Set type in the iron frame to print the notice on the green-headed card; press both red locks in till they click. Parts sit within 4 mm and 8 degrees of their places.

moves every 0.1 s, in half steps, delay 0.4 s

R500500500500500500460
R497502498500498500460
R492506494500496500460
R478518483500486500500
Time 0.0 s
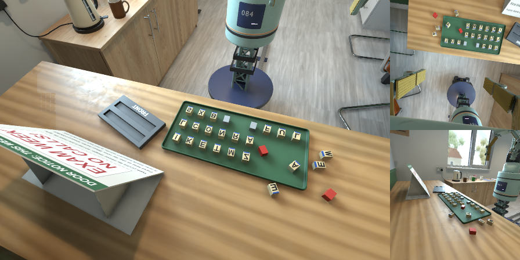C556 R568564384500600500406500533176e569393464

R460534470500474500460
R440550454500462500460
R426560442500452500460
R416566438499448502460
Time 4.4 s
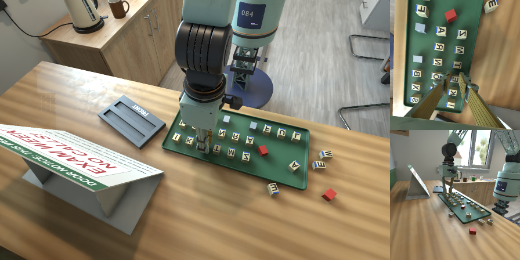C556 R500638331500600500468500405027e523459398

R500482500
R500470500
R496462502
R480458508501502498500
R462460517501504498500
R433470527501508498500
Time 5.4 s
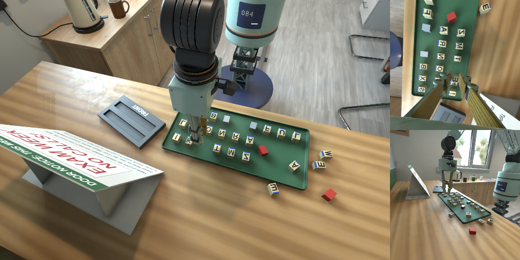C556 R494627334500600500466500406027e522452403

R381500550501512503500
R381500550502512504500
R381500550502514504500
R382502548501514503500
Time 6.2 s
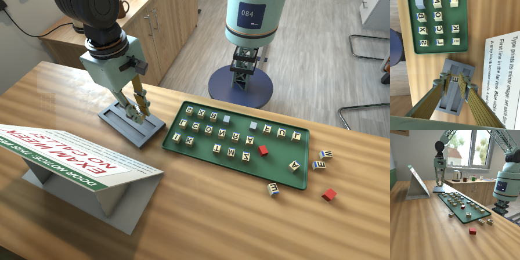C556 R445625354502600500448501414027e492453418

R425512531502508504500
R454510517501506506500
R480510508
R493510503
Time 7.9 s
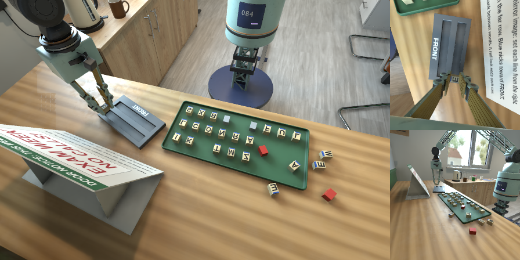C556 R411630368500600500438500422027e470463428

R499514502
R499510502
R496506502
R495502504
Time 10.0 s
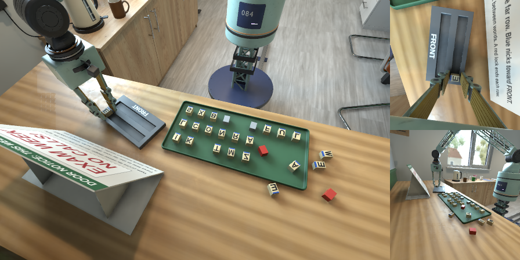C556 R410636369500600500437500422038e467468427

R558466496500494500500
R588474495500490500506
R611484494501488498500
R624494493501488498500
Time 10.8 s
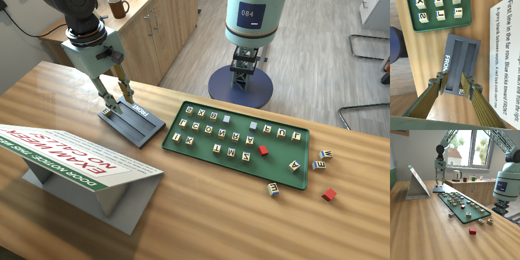C556 R432627367499600499443499418044e480453427

R628502493502486497500
R627506492502486497500
R624506493501488496500
R613508495501490496500
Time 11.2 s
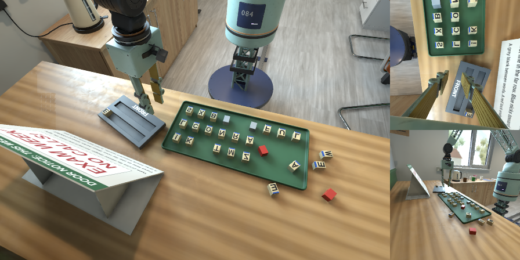C556 R460627366498600499451498413044e495445422

R593512496501492496500
R564512495501494496500
R536510498501496496500
R513510499
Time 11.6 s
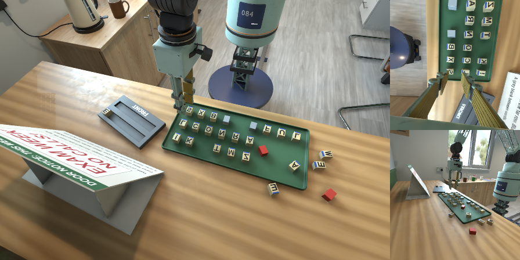C556 R487628365498600499459498409044e512440417

R503510499
R500508500
R500504500501500498500
hold
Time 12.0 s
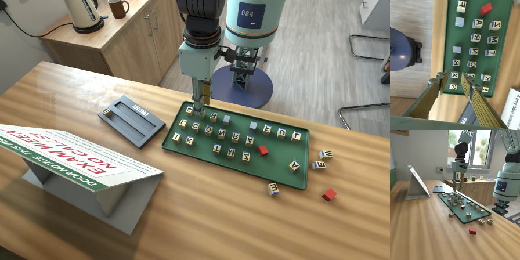C556 R499630365499600499463499407044e520439414

hold
hold
R500508500
R502518501
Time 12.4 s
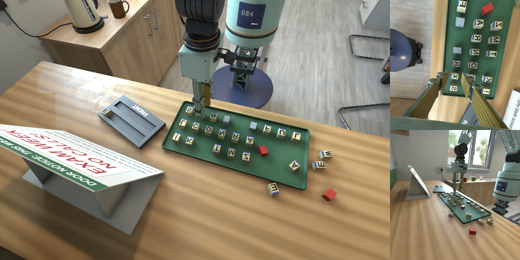C556 R499631364500600500463500407044e520441413

R502526501
R501528498
R499522497
R500516500
hold
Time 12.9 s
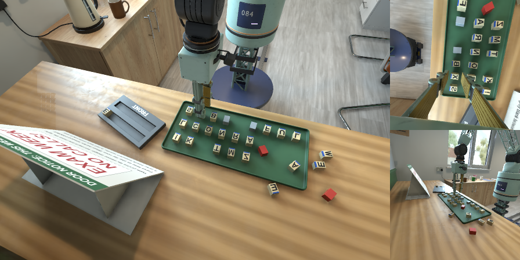C556 R499633365500600500463500407044e519442412

R500502500
R500500500
R500500500500500500473
hold
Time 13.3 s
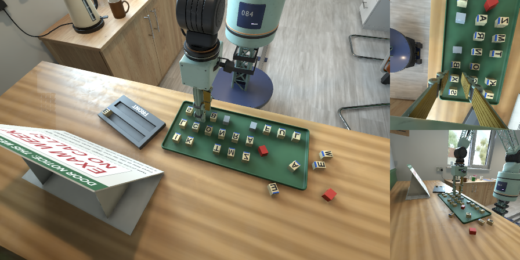C556 R499638364500600500463500407044e518446409

hold
hold
hold
hold
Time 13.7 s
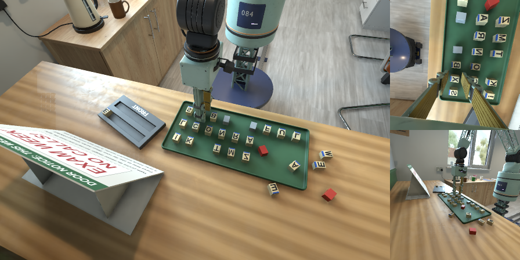C556 R499638365500600500463500407042e518446409

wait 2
R500492500
R500482500
R499470502
R494462501500502500500
R478458500
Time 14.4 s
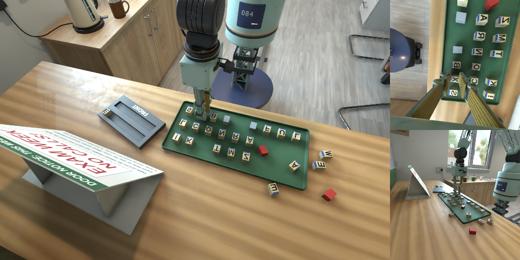C556 R499638365500600500463500407027e518446409

R457460499501504498500
R424472501501508498500
R397480502500512500500
R380490502500512500500
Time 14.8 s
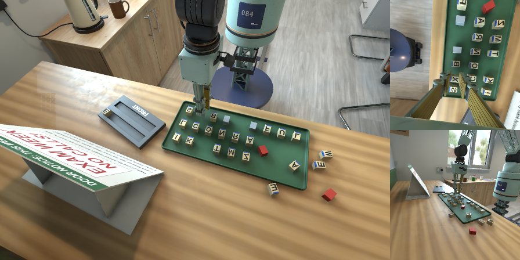C556 R499632365500600499463499407027e519441412

R371498501502512501500
R368502502501514503500
R368502502499514504500
R370502503498514506500
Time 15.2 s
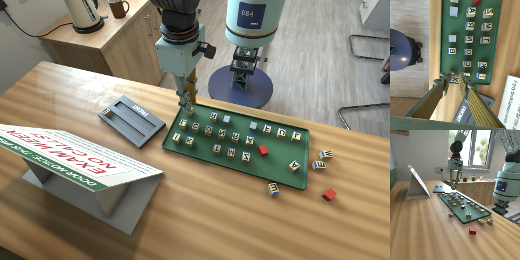C556 R484625365501600500457500409027e511439418

R371506501498512506500
R371506501499512504500
R375508502499512504500
R391512503498512506500
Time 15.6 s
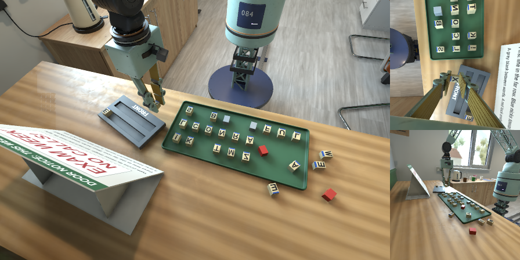C556 R456625365502600501449502414027e494446422

R414512502498510506500
R447512500
R474512499499502504500
R491510499
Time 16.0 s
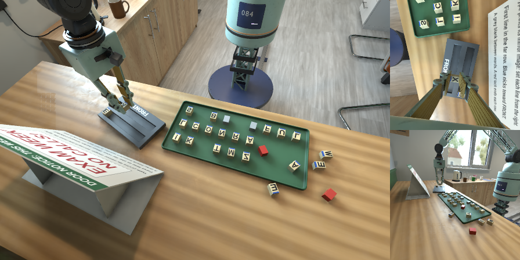C556 R428626365503600501441502419027e479456426

R498508499
R503506499
hold
hold
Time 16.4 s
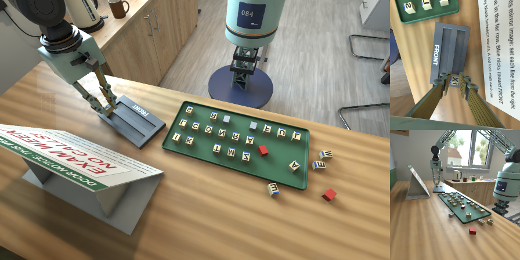C556 R415628365501600500437501422027e472462427

hold
R500506500
R499514502
R499520502
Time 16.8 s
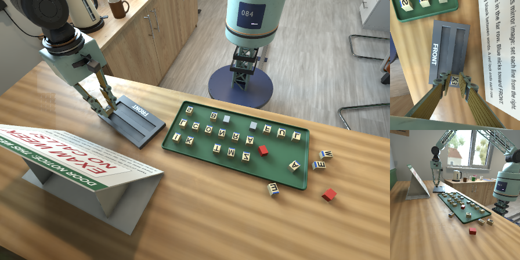C556 R415630365500600500437500422027e472463426

R500522500
R501520498499500502500
R500518500
R499514502
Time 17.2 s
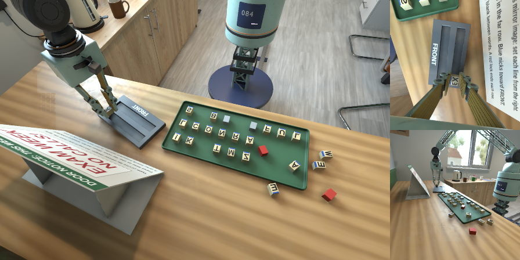C556 R415632365500600501437501422027e472464426

R499512502
R496506502
R495502504
hold
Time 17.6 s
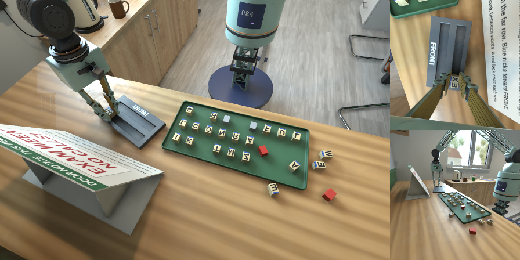C556 R415636365500600500437500422027e471466425

hold
hold
R498502503500500500511
hold
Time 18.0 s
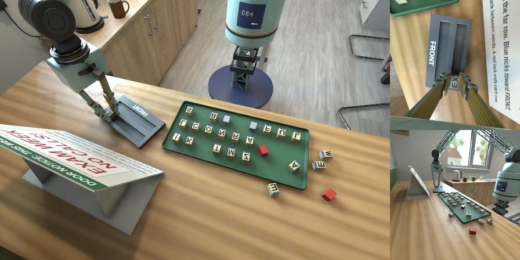C556 R414637365500600500437500422027e470467425

hold
hold
hold
hold
R501496498
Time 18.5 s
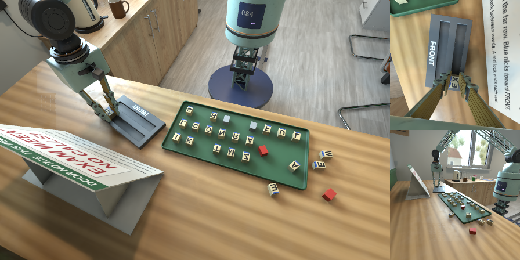C556 R414637365500600499437500422027e470467425

R502488497
R506478495
R511472495
R529468493500498500500
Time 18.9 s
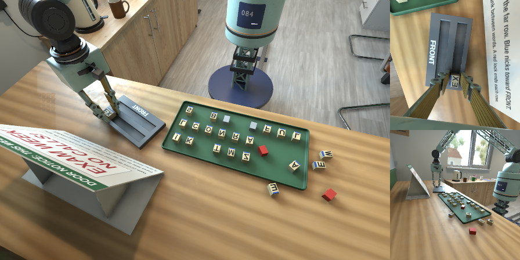C556 R414637366500600500437500422038e470467425

R552468487500494500500
R581474478502492501506
R603486474503490499500
R618492469501490498500
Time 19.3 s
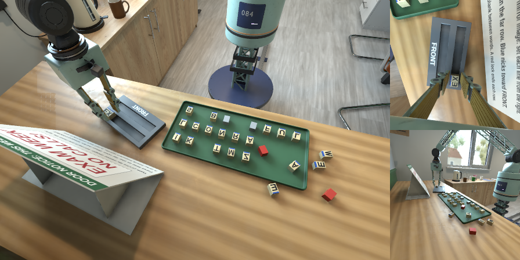C556 R415633365500600500437500422038e472464426

R622498467501490498500
R622498467502488497500
R624502468502488497500
R621500469499488497500
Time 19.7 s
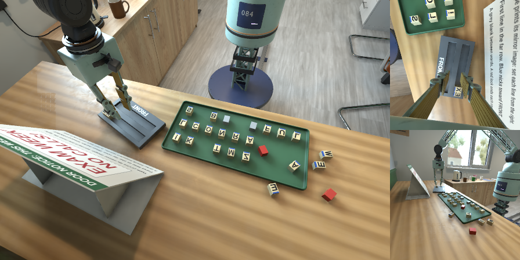C556 R431628361499600500442499419042e482456423

R624498468499488497500
R622500467501488496500
R624500468501490496500
R622500467501490496500
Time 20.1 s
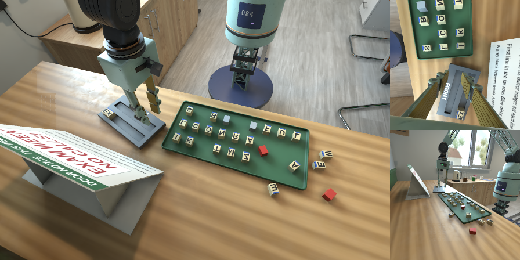C556 R458627354498600500448499414044e498450416

R624498468501488496500
R622502467499488497500
R622502467499488497500
R622504467501488496500
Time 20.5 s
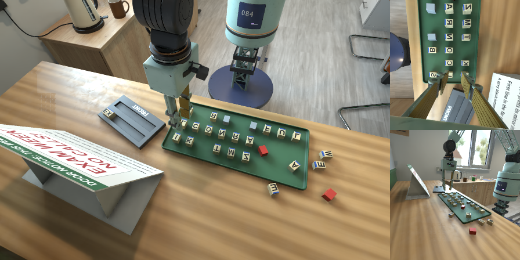C556 R484627348498600500456499410044e514447410

R619508468501490496500
R606510473499492497500
R588510478499492497500
R559510485498494496500
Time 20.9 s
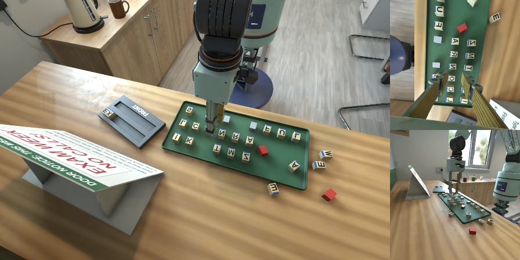C556 R511627341498600500464499407044e531445405

R530512491
R511510498501498496500
R504508498
R500506500499500497500
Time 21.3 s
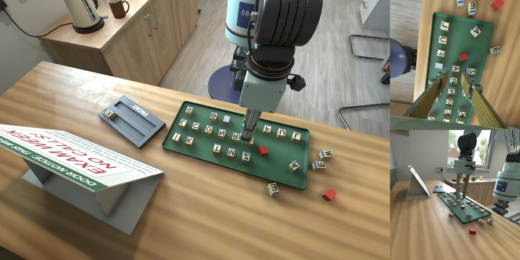C556 R534629336498600500471500404044e547447400

hold
hold
hold
R500508500500498500500
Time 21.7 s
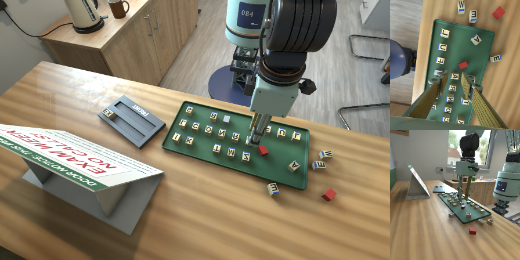C556 R538631334499600501472500404044e549448399

R500518500
R498526499500498500500
R498528499
R500522500
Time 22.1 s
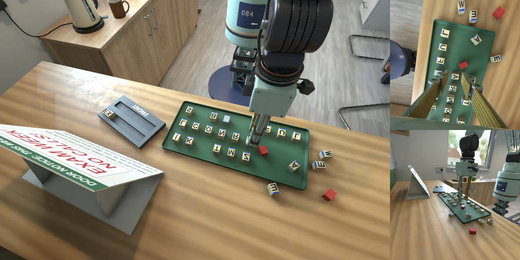C556 R538632335500600500472500404044e548448399

R500514500
hold
R500502500
R502500501500500500473
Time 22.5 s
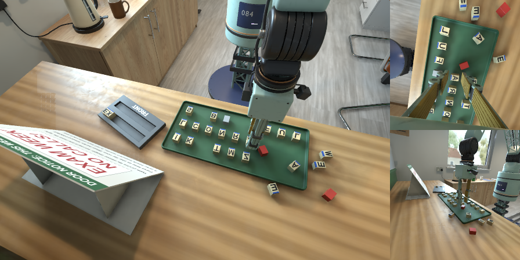C556 R538636335500600500474501404044e548452396

hold
R500500500
hold
hold
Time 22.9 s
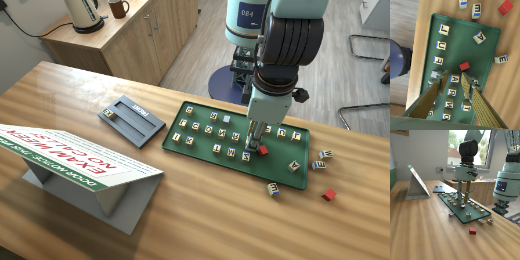C556 R538638335500600500474500404044e548453396

hold
hold
hold
R500492500
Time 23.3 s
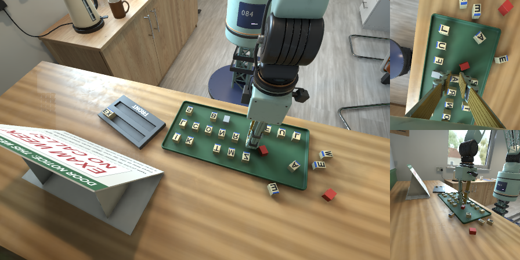C556 R538638335500600500474500404027e548453396

R500484500
R500470500
R494462501
R482458505500502500500
R463462508500504500500
R431470516501506498500
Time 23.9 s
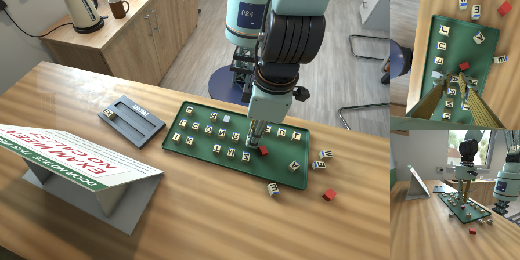C556 R538637335500600500474500404027e548452396

R405476522503510499500
R387490527501512498500
R379498528502512501500
R373502530501512503500
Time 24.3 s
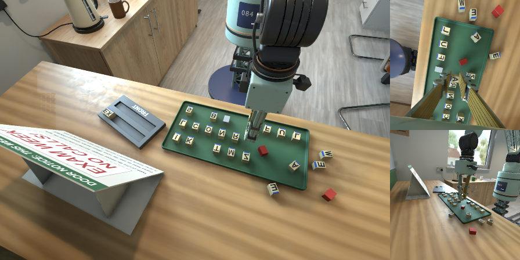C556 R534628335500600499472499404027e546446401

R375502531501512503500
R375500531499512504500
R375500531499512504500
R375500531501514503500
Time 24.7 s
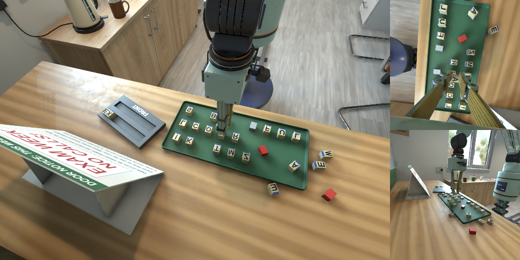C556 R511625341502600500465501406027e530445406

R376500529501514503500
R376500529501512503500
R376500529501512506500
R375502531501512506500
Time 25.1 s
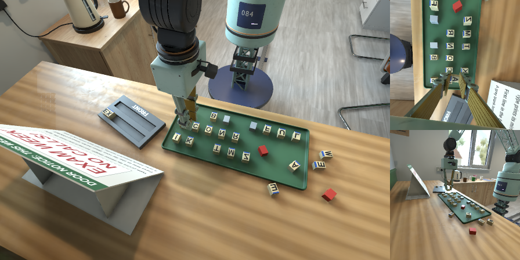C556 R484625347502600500457500410027e513446411

R376504529499512504500
R376506529499512504500
R381510528501512503500
R399510523499510504500
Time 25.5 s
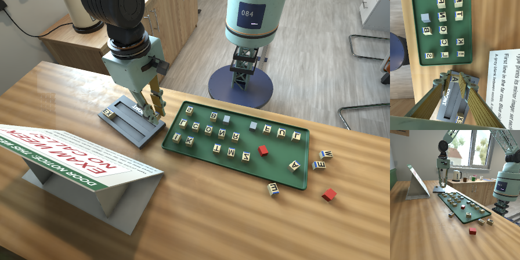C556 R457625353502600500448501415027e497450417

R422510519499508504500
R453510512
R478510504
R494510501
